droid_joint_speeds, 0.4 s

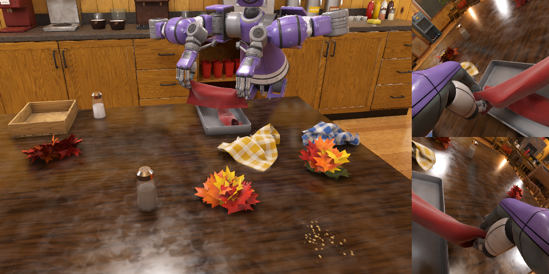R joints 123 43 -87 117 54 -82 76, 550 -99 868, 0 0 -100, 100 0 0, 0, tips 16 44 122, 22 56 126, 4 55 125, -12 50 122. L joints 141 48 -109 118 60 -69 78, 550 141 868, -1 1 -100, -100 -1 1, 0, tips 17 -46 121, 20 -61 126, 4 -57 124, -13 -54 122. Torso joints 292. Base. Camera 1661 563 1258, -80 -42 -44, -46 89 0

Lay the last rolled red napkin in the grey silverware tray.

[0.00, -0.05, 0.01, 0.05, -0.01, -0.17, 0.21, 1.00, 0.000, 0.000, 0.000, 0.000, 0.000, 0.000, 0.000, 0.000, 0.000, 0.000, 0.000, 0.000, -0.02, 0.02, 0.01, -0.10, 0.07, 0.15, -0.26, 1.00, 0.000, 0.000, 0.000, 0.000, 0.000, 0.000, 0.000, 0.000, 0.000, 0.000, 0.000, 0.000, 0.000, 0.000, 0.000, 0.000]
